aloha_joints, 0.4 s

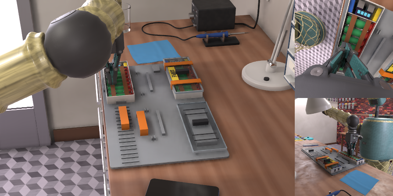R joints 116 7 79 102 -67 -77 -4, 578 219 47, 1 1 -100, 100 7 2, 0. Torso joints 495. Camera 619 -1033 713, 4 86 -51, 100 -6 -2
[2.020, 0.131, 1.374, 1.789, -1.169, -1.352, -0.068, 0.00, 0.495]

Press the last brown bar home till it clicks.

[2.008, 0.128, 1.371, 1.789, -1.176, -1.349, -0.067, 0.00, 0.493]
